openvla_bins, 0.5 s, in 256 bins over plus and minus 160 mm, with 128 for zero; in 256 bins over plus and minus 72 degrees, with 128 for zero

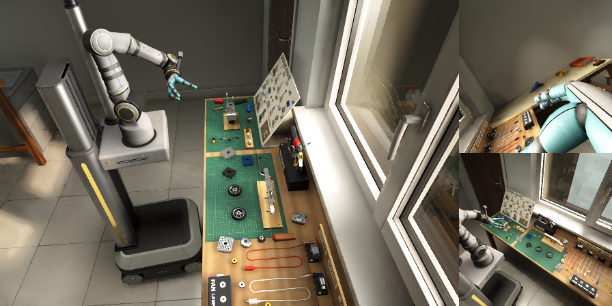R -168 -237 1223, 79 54 -29, -58 51 -64, 81, tips 13 -10 103, 20 89 104, 5 90 105. Base. Camera 998, -5 -73 -68

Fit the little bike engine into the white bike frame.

129 130 127 128 128 128 255 128 128 128 128 128 128 128 128 128 155 49 128
